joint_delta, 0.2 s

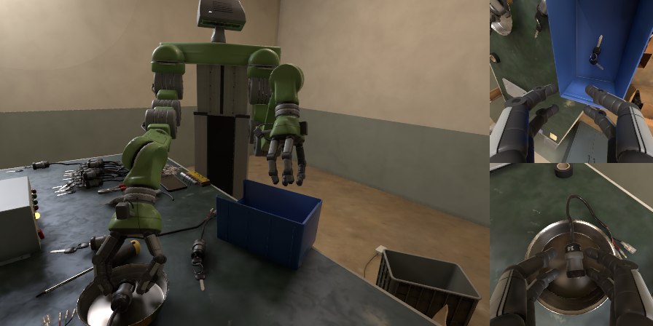R joints -16 56 18 20 158 64 -100, 831 3 45, 62 11 -78, 17 -98 0, 40, tips 19 -28 147, 18 28 146, -18 31 147, -18 -28 146. L joints 10 9 68 66 118 152 81, 605 290 191, 46 7 -88, -81 45 -39, 40, tips 18 28 147, 18 -28 147, -18 -28 147, -18 28 146. Torso joints 541. Camera 1193 239 416, -95 -9 -31, -10 99 5

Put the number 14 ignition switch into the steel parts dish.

R499451575522483558477504t500498500i500502500m500501500r500498501 L500499501500499500500501t500500501i500500500m500501500r500500500
